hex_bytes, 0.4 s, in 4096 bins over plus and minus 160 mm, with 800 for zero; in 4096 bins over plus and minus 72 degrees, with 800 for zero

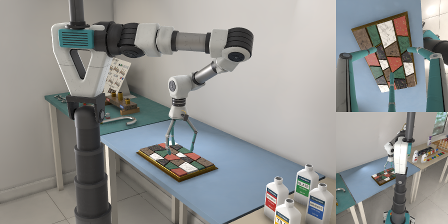R 48 664 1497, 0 100 0, -99 0 17, 104, tips 0 -59 200, 51 29 200, -51 29 200. Base. Camera 752, 0 31 95, 100 0 0

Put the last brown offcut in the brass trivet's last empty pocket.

61182A4AB8028003F01B88006E88088F888A80370F893804800800800
